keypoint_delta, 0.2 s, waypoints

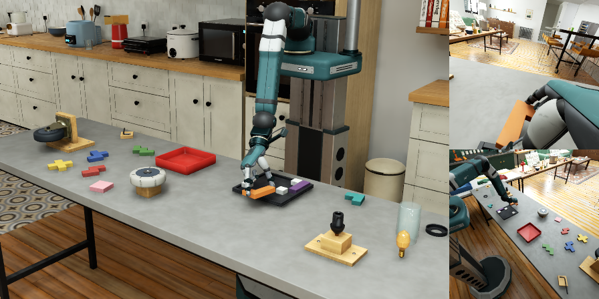R 109 650 1507, 30 87 -40, -80 0 -60, 57, tips 16 -1 124, 15 98 126, 6 44 64. Base. Camera 1561, 0 33 95, 100 1 0

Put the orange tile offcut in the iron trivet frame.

R546498520488503504517503514t500521500i501480502m500501499 B500500500
